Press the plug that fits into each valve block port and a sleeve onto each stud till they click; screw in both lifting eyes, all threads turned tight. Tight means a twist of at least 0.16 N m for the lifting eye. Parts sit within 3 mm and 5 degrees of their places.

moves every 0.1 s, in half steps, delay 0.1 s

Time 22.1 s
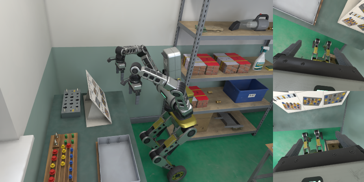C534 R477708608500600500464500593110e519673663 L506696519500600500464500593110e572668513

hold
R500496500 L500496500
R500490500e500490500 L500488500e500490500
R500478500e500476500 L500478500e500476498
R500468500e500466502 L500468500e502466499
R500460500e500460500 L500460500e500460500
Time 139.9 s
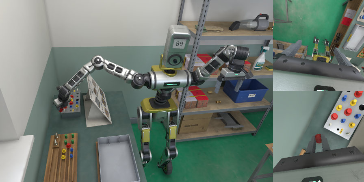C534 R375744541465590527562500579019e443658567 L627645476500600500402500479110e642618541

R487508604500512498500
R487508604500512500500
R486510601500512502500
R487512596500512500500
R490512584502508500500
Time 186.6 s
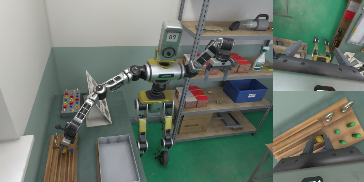C534 R397765471456590503505499600032e450696533 L620645505500600500402500479110e636618569

hold
R502508500
R506518499
R504524499
R500522500
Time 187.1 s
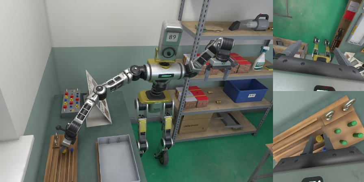C534 R398768471456590503505500600032e450697532 L620645505500600500402500479110e636618569

R500512500
hold
R500500500
hold
R500500500500500500468
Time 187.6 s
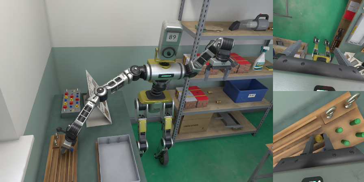C534 R398771471456590503506500600032e451699531 L620645505500600500402500479110e636618569

hold
hold
hold
R500498500
R500482500
R499464504500502500500e482472516
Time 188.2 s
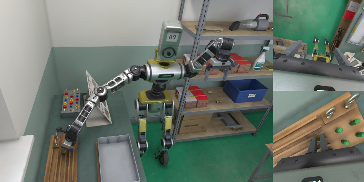C534 R398771471456590503506500600012e451699531 L620645505500600500402500479110e636618569

R496458532500512500500
R495460565500524500500
R491466588498534500500
R489474604500538500500
R490480611500538498500
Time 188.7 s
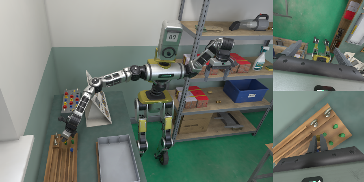C534 R396760486457590510525501597012e441690544 L620645505500600500402500479110e636618569

R491484613500538498500
R491486613500538498500
R491486611502538499500
R491488611502540499500
R491490611500540500500e492470568
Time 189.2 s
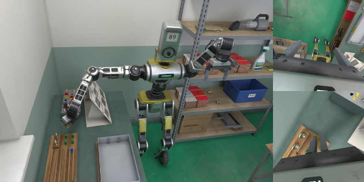C534 R394756513463590523554500584012e433680565 L620645505500600500402500479110e636618569

R491490611500538500500e497474573
R491492611500538498500e500474566
R491492611500538498500
R492492609500536500500
R492494609500536500500
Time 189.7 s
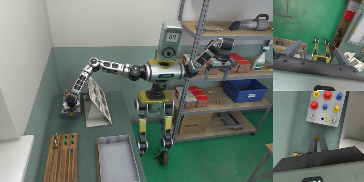C534 R391753547475590536582500557012e432672583 L620645505500600500402500479110e636618569

R492496609500538500500
R492496609500538500500
R492496607500538500500
R492496607500538500500e515494549
R492498607500536500500
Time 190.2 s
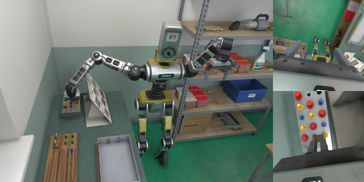C534 R389752577489590542597501524012e436665598 L620645505500600500402500479110e636618569

R494502608500536498500
R492502607502536499500
R492504607502538500500
R493506603500538500500
R494510593500532500500
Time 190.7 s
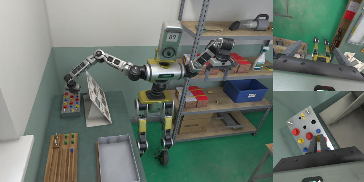C534 R387753606505590544599500488012e440666609 L620645505500600500402500479110e636618569

R493514579500526500500
R495518554500520500500
R498520533502512500500
R499516514
R499510504
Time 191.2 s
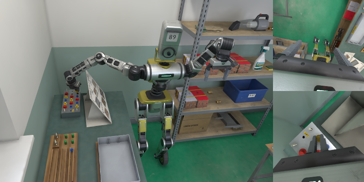C534 R386757622514590541595499469012e440673613 L620645505500600500402500479110e636618569

hold
hold
hold
R499508498
R499516496
R499520498
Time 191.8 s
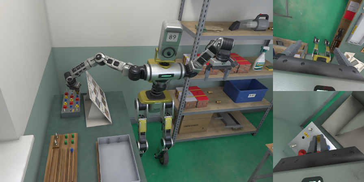C534 R386759622514590542595500469012e440674612 L620645505500600500402500479110e636618569

R500520502500502502500
R500520502
R501520502
R501520504
hold
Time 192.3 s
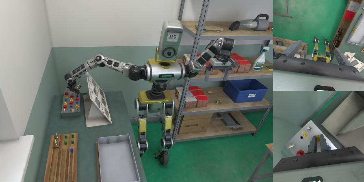C534 R386763622513590542595501469012e439677612 L621645505500600500402500479110e636618569

R502510500
R500498500
R500496500
R500494500
hold
hold
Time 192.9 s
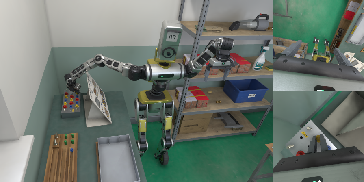C534 R386763622513590542595500469012e440677612 L620645505500600500402500479110e636618569

R500500500
hold
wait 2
R500500500500500500520
hold
hold
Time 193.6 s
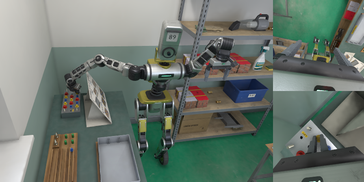C534 R386763622513590542595501469017e440677612 L620645505500600500402500479110e636618569

hold
R500494498
R500478498
R502466490498496500500
R505466464498486500500
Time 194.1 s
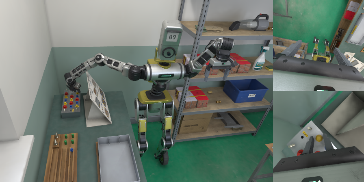C534 R386760622513590542595500469032e440675612 L620645505500600500402500479110e636618569

R510474434498476500500
R512482410498470500500
R514490400498468501500
R515496395498468501500
R515498395496470499500
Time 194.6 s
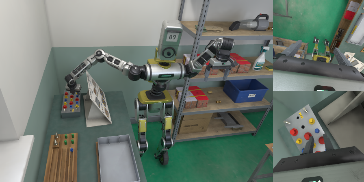C534 R389754601502591542600501494032e440666610 L620645505500600500402500479110e636618569

R513500394496470499500
R515500395498468500500
R515502395498468500500
R516504393496468499500
R516504393496468499500e485520459
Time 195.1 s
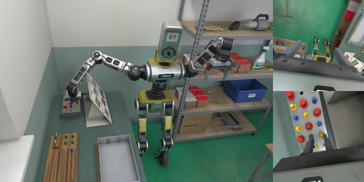C534 R393754571490592538597500524032e437665599 L620645505500600500402500479110e636618569

R515504395496468499500
R515506395496468499500
R515506395498468500500
R516506393499468498500
R516508393499468498500
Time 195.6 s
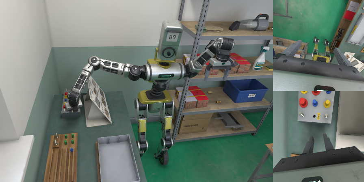C534 R397755545481593532587500549032e433670586 L620645505500600500402500479110e636618569

R516508393498468500500
R516508393496468499500
R518510393496468499500
R518510393498468500500
R518512393499468498500
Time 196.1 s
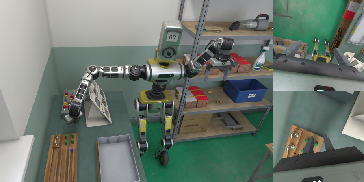C534 R402758512474594522566500575032e433679567 L620645505500600500402500479110e636618569

R516512393497468497500
R516512393496468499500
R516514399498470500500
R516516409499472498500
R512516425498476500500e539520433
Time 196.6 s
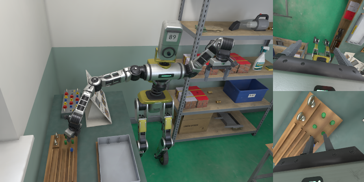C534 R406761486471595514543500590032e440689546 L620645505500600500402500479110e636618569

R506516448498484500500
R504514468498492500500
R501512488
R501508496
R498504500
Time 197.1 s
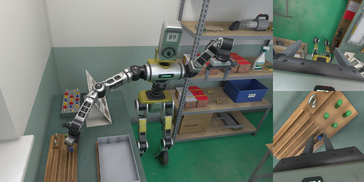C534 R409765474471595510531500595032e448694534 L620645505500600500402500479110e636618569

hold
hold
R504510501
R504520499
R504524499500498500500
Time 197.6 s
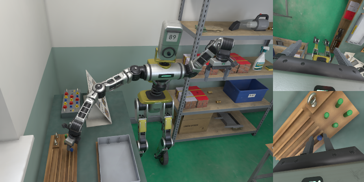C534 R409767474471595509531500595032e448694534 L620645505500600500402500479110e636618569

R502522500
R500512500
hold
R500500500
hold
R500500500500500500468
hold
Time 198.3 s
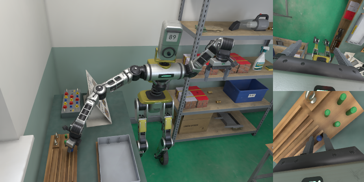C534 R409771473471595509531500595032e449696533 L620645505500600500402500479110e636618569

hold
hold
R500498500
R500482500
R497464505500502500500
R490462535500508500500
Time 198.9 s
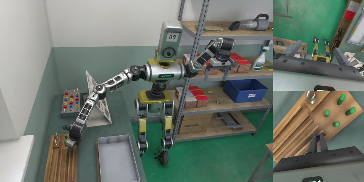C534 R409769473471595509531500595012e449696533 L620645505500600500402500479110e636618569

R484466564500514500500
R478472589500518500500
R475476601502522499500
R476480605502522499500
R476482605500522500500
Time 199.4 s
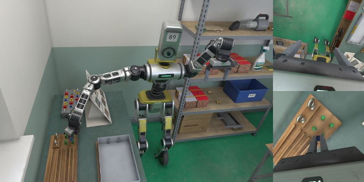C534 R405761489471595512541501591012e437687551 L620645505500600500402500479110e636618569

R474482607500522500500
R474484607500522498500e486464583
R474486607500522498500
R476486605500522498500
R474486607502522500500
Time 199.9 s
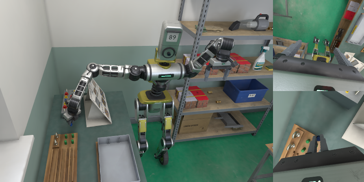C534 R398756520475595518561501580012e432676574 L620645505500600500402500479110e636619569

R474488605500522500500
R474488605500522498500
R474488605500522500500e513480565
R474490605500520500500
R474492605500520500500
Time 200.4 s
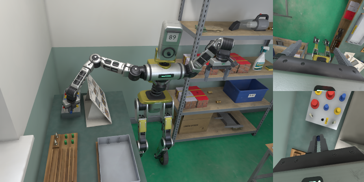C534 R391752550479595523576501565012e434668593 L620645505500600500402500479110e636619569

R476492607502522500500
R476492605502522500500
R474494605500522500500
R474496605500522500500
R474498605500522500500
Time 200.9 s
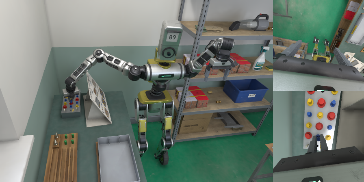C534 R384750579485595527587500549012e439664607 L620645505500600500402500479110e636619569

R474500605500520500500
R474504605500520500500
R475508603500520500500
R478514591502520500500
R484520574502516500500
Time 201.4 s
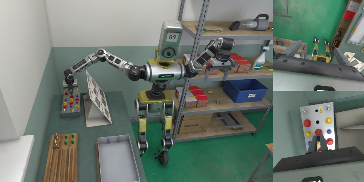C534 R377751608491595529595500530012e443667615 L620645505500600500402500479110e636619569

R488526549502510500500
R493528527500506500500
R498520510500504500500
R500510502
R500504500
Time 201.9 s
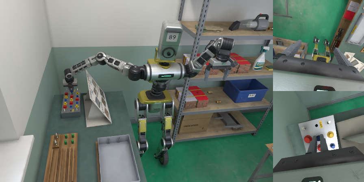C534 R374757620494595530598500521012e442674616 L620645505500600500402500479110e636619569

hold
hold
R498508500
R498518500
R500522500
